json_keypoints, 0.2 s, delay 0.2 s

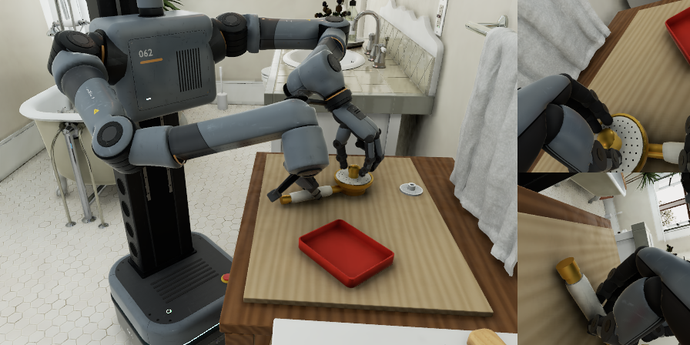R 548 86 34, 7 54 -84, -95 30 12, 14, tips 17 25 123, 24 57 125, 6 54 125, -14 43 56. L 589 179 75, 1 0 -100, -97 -25 -1, 31, tips 16 -21 124, 25 -68 125, 6 -69 125, -13 -42 58. Camera 1071 -498 490, -68 56 -47, 64 77 -1
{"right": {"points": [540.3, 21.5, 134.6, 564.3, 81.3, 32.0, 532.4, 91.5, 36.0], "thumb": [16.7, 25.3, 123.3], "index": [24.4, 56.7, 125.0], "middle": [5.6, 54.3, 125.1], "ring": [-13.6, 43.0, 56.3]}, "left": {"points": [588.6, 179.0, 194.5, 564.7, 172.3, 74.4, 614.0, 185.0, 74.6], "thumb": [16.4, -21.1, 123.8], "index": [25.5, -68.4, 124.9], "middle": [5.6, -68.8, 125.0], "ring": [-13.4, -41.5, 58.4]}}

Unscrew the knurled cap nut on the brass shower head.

{"right": {"points": [540.4, 21.1, 133.5, 558.2, 82.7, 31.5, 539.2, 88.8, 33.9], "thumb": [27.1, 80.3, 90.3], "index": [21.4, 23.4, 105.5], "middle": [5.6, 25.3, 103.7], "ring": [-13.5, 43.1, 56.3]}, "left": {"points": [587.7, 178.9, 193.5, 564.8, 192.8, 73.5, 610.7, 165.1, 73.5], "thumb": [16.9, -21.8, 123.8], "index": [25.9, -71.6, 124.8], "middle": [5.6, -72.2, 125.0], "ring": [-13.2, -40.3, 66.2]}}
